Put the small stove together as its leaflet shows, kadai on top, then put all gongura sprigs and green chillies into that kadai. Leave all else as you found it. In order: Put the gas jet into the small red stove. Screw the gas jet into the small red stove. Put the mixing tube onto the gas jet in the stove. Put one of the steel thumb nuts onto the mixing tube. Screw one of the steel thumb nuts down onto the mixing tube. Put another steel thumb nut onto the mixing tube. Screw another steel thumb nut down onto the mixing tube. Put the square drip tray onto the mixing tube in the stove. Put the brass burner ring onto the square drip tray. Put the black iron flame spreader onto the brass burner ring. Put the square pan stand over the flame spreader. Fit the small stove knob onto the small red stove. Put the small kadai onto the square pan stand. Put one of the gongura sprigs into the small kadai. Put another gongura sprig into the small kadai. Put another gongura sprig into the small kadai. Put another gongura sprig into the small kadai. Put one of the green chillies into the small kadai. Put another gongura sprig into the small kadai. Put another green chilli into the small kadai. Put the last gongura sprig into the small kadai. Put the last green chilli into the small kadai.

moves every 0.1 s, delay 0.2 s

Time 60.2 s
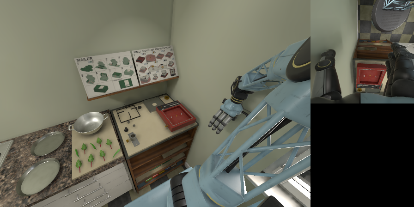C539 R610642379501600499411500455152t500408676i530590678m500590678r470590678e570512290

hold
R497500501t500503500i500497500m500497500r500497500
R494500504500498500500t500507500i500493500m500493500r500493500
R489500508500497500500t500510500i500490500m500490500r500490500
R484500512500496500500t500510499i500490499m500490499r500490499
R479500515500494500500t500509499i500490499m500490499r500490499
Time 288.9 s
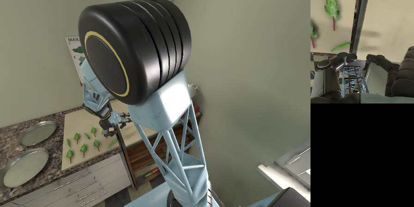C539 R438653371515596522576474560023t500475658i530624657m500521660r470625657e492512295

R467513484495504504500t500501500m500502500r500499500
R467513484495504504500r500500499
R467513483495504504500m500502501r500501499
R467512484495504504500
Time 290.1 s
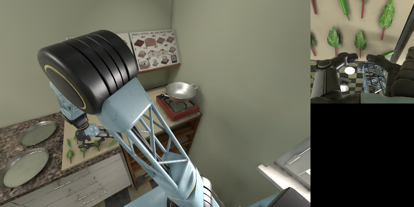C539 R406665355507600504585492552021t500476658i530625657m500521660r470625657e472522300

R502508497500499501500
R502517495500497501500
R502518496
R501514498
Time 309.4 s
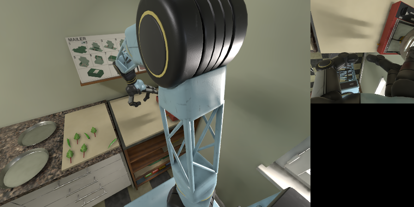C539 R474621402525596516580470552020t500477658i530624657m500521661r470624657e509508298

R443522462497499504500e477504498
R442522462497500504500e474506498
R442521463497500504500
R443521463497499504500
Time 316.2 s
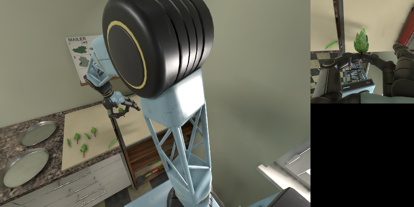C539 R449628384525596515582471550000t500486658i530595676m500506660r470595676e501510296

R555479536503501495500
R555481536503500495500
R555483536503500496500
R557486536502500496500
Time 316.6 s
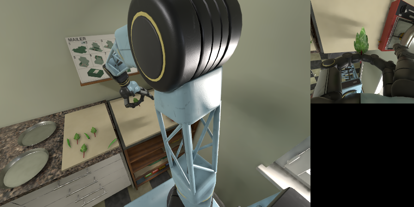C539 R474618400532593519580463548000t500486658i530595676m500506660r470594676e508508297

R557489537502500497500
R557492538502500498500
R558494537502500498500
R558497537
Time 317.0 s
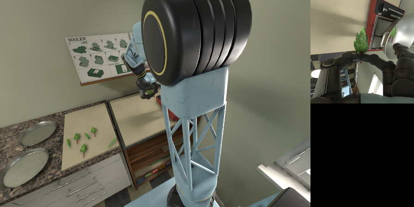C539 R498612415536591521578459547000t500486658i530595676m500506660r470594676e511508300

R557499538e492506522
R558500538
R556501537
R552508533
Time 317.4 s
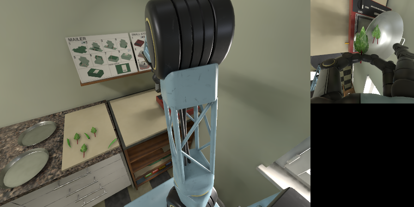C539 R522610431537590522577457547000t500486658i530595676m500506660r470594676e510510308

R544516528
R531523521
R519527514
R510531507
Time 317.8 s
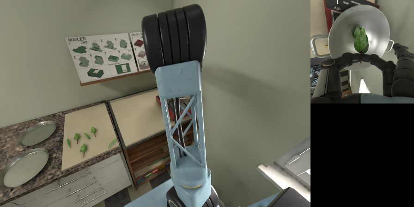C539 R543614445537590521577457547000t500486658i530595676m500506660r470594676e508514321

R504533503t500505497m500491495
R501532502t500502499m500497498
R500529500t500499500m500501500
R499517500
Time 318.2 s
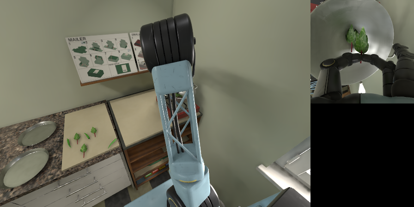C539 R549624449537590522577457547000t500486658i530595676m500506660r470594676e506518329

Rt500499500m500501500
R500498500t500497500i500511494m500505500r500511494
Rt500494500i500517491m500509499r500519489
Rt500491500i500517490m500511500r500520488
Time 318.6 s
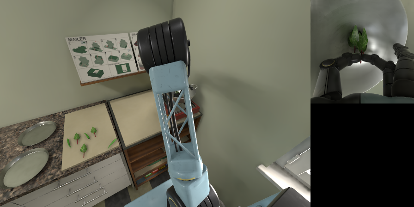C539 R549634449537590522577456547000t500485658i530594676m500507661r470594676e505520332

Rt500491500i500515490m500510500r500518488
Rt500495500i500513491r500511492
Ri500510493r500507494
R500499500t500501500i500506495r500504496
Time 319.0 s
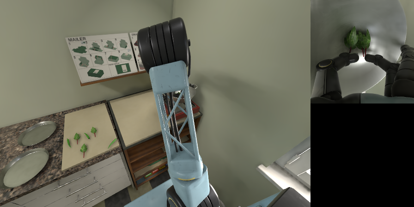C539 R549633449537590522577456547017t500478658i530613666m500518660r470617664e505520332

R500487500
R499472499
R493460495
R484457490500500501500
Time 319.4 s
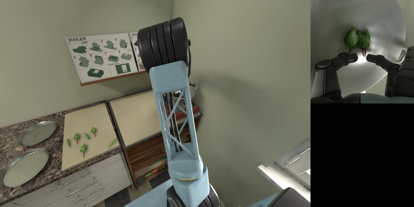C539 R549632449537590522577456547021t500476658i530624658m500521660r470624658e505519331

R468466480499501502500
R454480470498502503500
R444492464498502503500
R440498462498502504500
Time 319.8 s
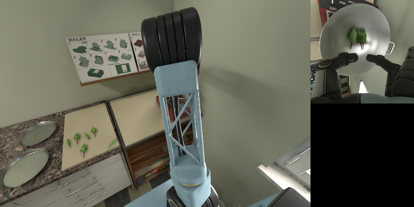C539 R542616444536591523578458546020t500477658i530624657m500521660r470624657e508514320

R440502461497502504500
R440504461497502504500
R440507461497502504500
R441509461497502504500
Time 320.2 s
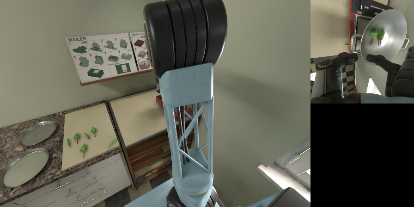C539 R518614429532593520581462545020t500477658i530624657m500521660r470624657e510510307

R441512462497502504500
R441516462497502504500
R441519462497502505500
R442521462497502505500
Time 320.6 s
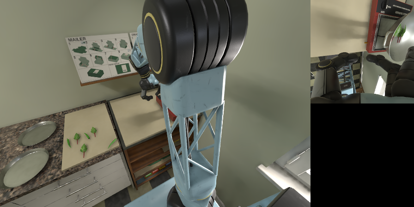C539 R494617413528595517584468543020t500477658i530624657m500521660r470624657e510508300

R443523463497501505500
R443525463497501504500
R444525464497502504500
R444525464498502504500
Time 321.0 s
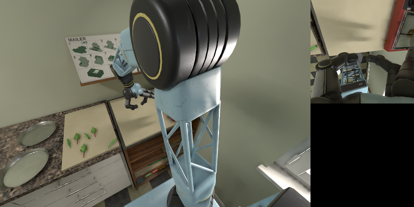C539 R470625397523596513587474542020t500477658i530624657m500521660r470624657e507509298

R444525464498502505500
R444525463497502505500
R444524464497502505500
R444525464498501504500
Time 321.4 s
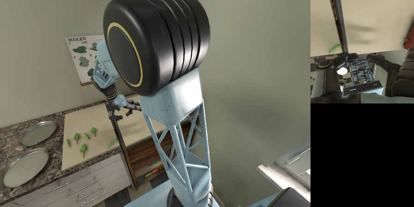C539 R446636382518598510589479540020t500477658i530624657m500521660r470624657e498511298

R444525464498501504500
R444525464497502505500
R445526464497502505500
R447527466498501504500e465516495
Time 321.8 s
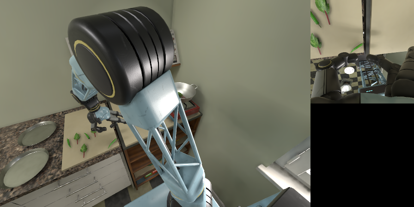C539 R423646367514599507591484539020t500477658i530624657m500521660r470624657e486515297

R450529468499501503500
R454529470499501503500
R462526475499501503500
R470522481
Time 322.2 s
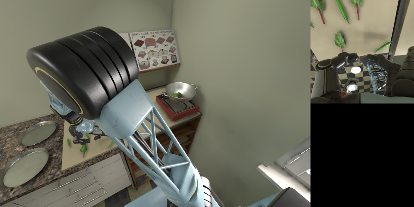C539 R403655354510599504592489537020t500477658i530624657m500521660r470624657e472521295

R482513489499500502500
R493505496
hold
hold
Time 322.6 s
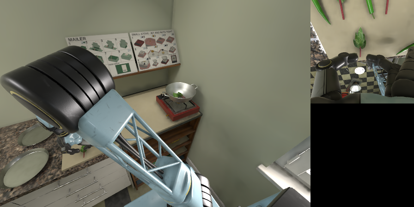C539 R388666343508600503593492536020t500477658i530624657m500521660r470624657e462527294

R501511500500499501500
R503521499500498501500
R502524499500498500500
R500518500
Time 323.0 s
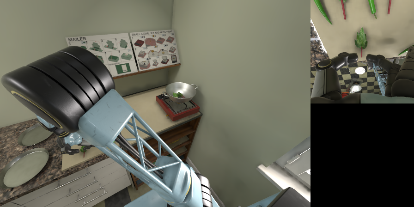C539 R387667343506600503593493537020t500477658i530624657m500521660r470624657e461527295

R500510500
hold
hold
Rt500501501m500498500
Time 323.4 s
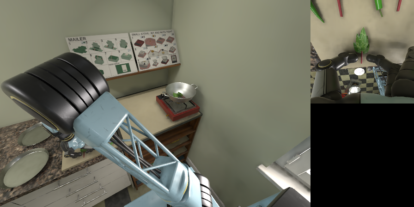C539 R388675343507600503592493539020t500477657i530624657m500521660r470624657e458530296

R501501500500499500500t500504501m500495500
Rm500495500
Rt500504501m500495500
Rt500504500m500495500
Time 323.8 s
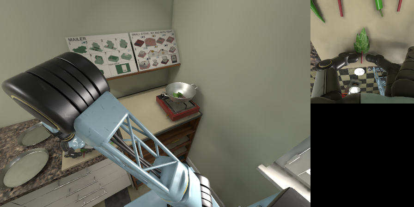C539 R388675343506600503592494539016t500479658i530624657m500518660r470624657e458530296

Rm500495500
Rt500504500m500495500
Rt500504500m500495500
Rt500504500m500495500
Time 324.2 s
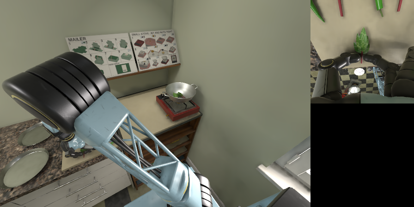C539 R388675343506600503592494539007t500482658i530624657m500513660r470624657e458530296

Rt500504500
Rt500504500
R501498500t500499500
R501495500t500501499i500498501m500495497r500498502
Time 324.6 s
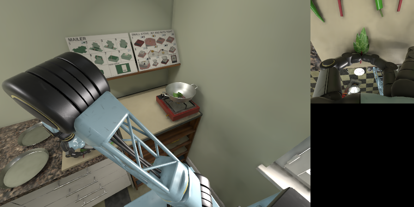C539 R388675343506600503592494539000t500485658i530624657m500507661r470624657e458530296

R501489500t500502498i500495504r500496504
R500485500t500503498i500493506m500494496r500495505
R500482500t500504498i500493505m500494497r500492506
R500483500i500492506m500493496r500492506
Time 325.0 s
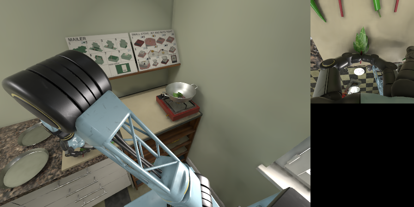C539 R388673343506600503592493539000t500486658i530622659m500506660r470623658e459529296

R500489500t500505498i500492506m500492496r500493505
Rt500505497i500493505m500491495r500492505
Rt500506497i500492505r500492505
Ri500493504m500490494r500492505
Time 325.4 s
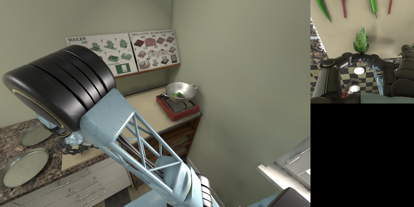C539 R388667343506600503592493539000t500486658i530613666m500506660r470614665e462527295

R502498501t500507496i500492504m500489493r500492505
R509490506500500499500i500492504m500488493r500492505
R519481512501500498500i500493504r500493503
R532471521501500497500
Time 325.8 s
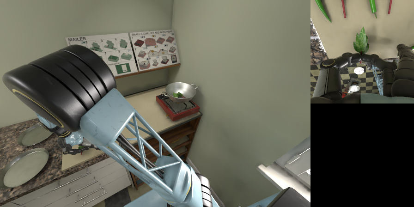C539 R388666343506600503592493539000t500486658i530603672m500506660r470604672e463526295

R542466527501500496500i500496502r500497501
R549465532502500496500r500498501
R553467534502500495500
R555470535502500494500
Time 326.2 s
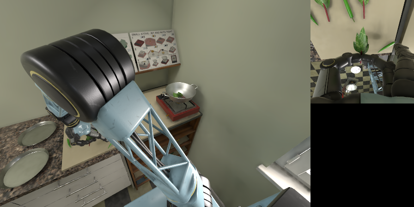C539 R403654353510599505591489539000t500486658i530596676m500506660r470597675e472521295

R556472537502500493500
R556473537502500493500
R556474536502500493500
R556474536503501494500
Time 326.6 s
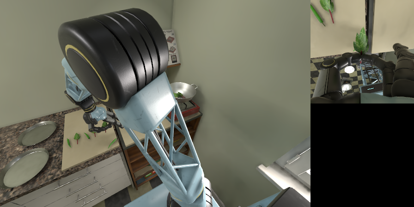C539 R426641368517598507590481539000t500486658i530595676m500506660r470595676e486515296

R556474536503500494500
R556473537503500493500
R556474537503500493500
R556474537502500493500
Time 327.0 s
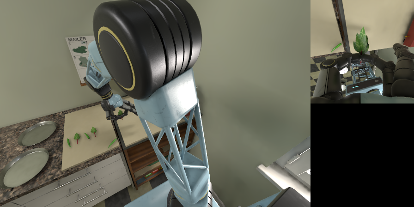C539 R446632381524597510589474538000t500486658i530595676m500506660r470595676e496511297

R556474537502500494500
R556475537503500494500
R557478537503500494500
R558481538502500495500
